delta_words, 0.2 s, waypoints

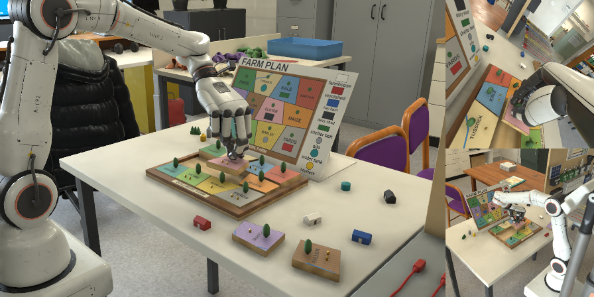R 24 401 1039, 4 100 -8, 57 -9 -82, 1, tips 22 54 177, 35 77 179, 9 77 177, -14 61 79, -31 59 72. Base. Camera 1284, 0 35 93, 100 1 0

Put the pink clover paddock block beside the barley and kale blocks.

R left 1 away 1 tipaway 0 close 1t501511497i498494498m500496498r500500500l501500500 B500500500
